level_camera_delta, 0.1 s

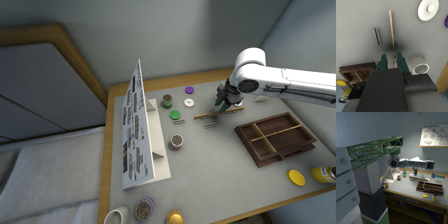R 248 437 302, 0 100 -1, -28 1 96, 30. Base. Head -12 58. Camera 540, 0 85 53, 100 0 0

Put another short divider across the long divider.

R492523504500508500500 B500500500
